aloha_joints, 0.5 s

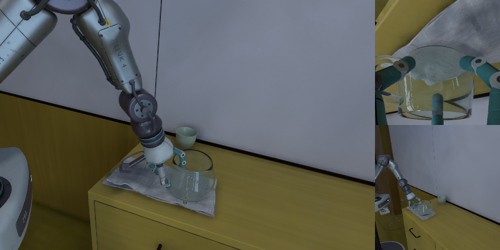R joints -3 31 125 0 -60, 454 23 817, 41 2 -91, 40 89 20, 59, tips 0 -35 123, 30 18 123, -34 19 123. Torso joints 531. Camera 229 -391 1180, 49 77 -41, 87 -48 13
[-0.056, 0.541, 2.185, -0.002, -1.054, 0.50, 0.000, -0.035, 0.123, 0.030, 0.018, 0.123, -0.034, 0.019, 0.123, 0.531]

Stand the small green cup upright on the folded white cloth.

[-0.055, 0.475, 2.178, 0.071, -1.054, 0.42, 0.000, -0.030, 0.122, 0.024, 0.014, 0.122, -0.025, 0.014, 0.122, 0.531]
